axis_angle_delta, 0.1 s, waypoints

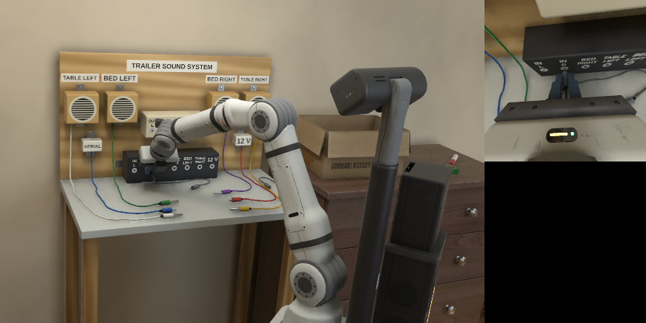R 697 -236 55, 53 -46 -71, -66 -75 0, 12. Base. Camera -257 1293 686, 37 -88 -31, -91 -41 9

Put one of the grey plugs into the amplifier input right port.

position: 0.2 -0.2 0.0; rotation: -0.65 -0.33 -0.68 0.3; gripper: 0.0
base: 0.0 0.0 0.0
